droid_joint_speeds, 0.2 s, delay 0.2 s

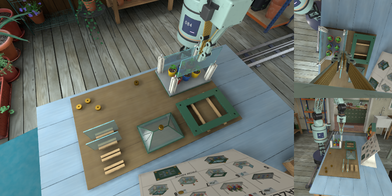R joints -27 24 123 0 33 52, 566 275 238, 0 0 -100, 43 90 0, 2. Torso joints 167. Base. Camera 1056 413 680, -37 -34 -86, -66 75 -1

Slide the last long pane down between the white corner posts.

[0.00, 0.18, 0.08, 0.00, -0.26, 0.00, 1.00, 0.000, 0.000, 0.000, 0.00]
